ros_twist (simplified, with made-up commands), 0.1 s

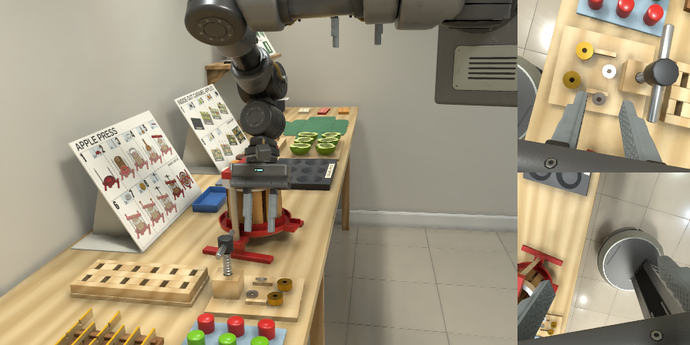R 419 -239 444, 0 0 -100, -70 -71 0, 110. L 419 305 129, -13 39 -91, 95 32 0, 35. Base. Camera -46 1069 511, 49 -82 -29, -86 -50 -5

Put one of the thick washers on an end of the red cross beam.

right_twist: {linear: {x: 0.000, y: 0.000, z: 0.000}, angular: {x: 0.00, y: 0.00, z: 0.00}}
right_gripper: {position: 0.110}
left_twist: {linear: {x: 0.003, y: 0.000, z: -0.154}, angular: {x: 0.00, y: 0.00, z: 0.00}}
left_gripper: {position: 0.035}
cmd_vel: {linear: {x: 0.000, y: 0.000}, angular: {z: 0.00}}
